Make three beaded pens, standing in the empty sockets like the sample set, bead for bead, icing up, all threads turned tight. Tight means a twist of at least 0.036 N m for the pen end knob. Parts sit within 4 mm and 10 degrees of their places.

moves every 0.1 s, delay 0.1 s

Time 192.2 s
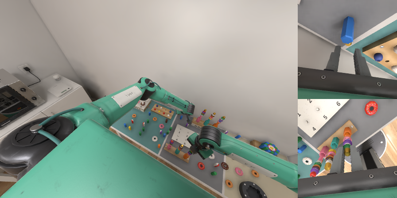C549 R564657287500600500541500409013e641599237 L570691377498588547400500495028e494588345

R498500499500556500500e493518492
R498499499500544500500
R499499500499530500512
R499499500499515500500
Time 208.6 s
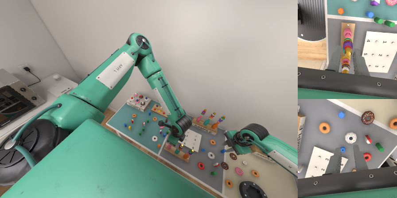C549 R617662293500600500510500400025e652589210 L537657302499600500558500582025e488542354

L499499500500496499500
L499499499500485499500
L498499499500472500500e496505503
L498499500500456500500
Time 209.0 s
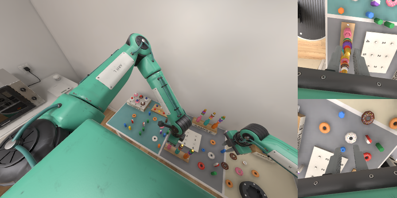C549 R617662293500600500510500400025e652589210 L537657302500600500551500586025e487543354

L499500500500445499500
L499500500500441499500e488516507
L499499499499440499500
L498499499499440500500e489516505
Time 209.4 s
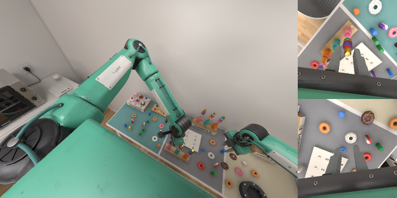C549 R617662293500600500510500400025e652589209 L537657302500600500471500596025e482550356

L498500499500440500500
L499499500500439500500
L499500500500440500500e490515504
L499500500500439499500
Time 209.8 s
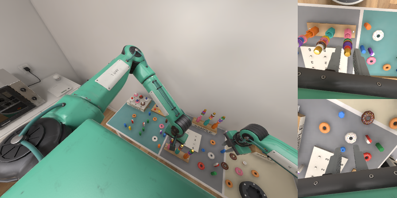C549 R617662293500600500510500400025e652589209 L537657302500600500414500550025e479555358

L499499500500440499500
L498499499500440500500
L498499500500440500500e489519502
L499500499500439500500
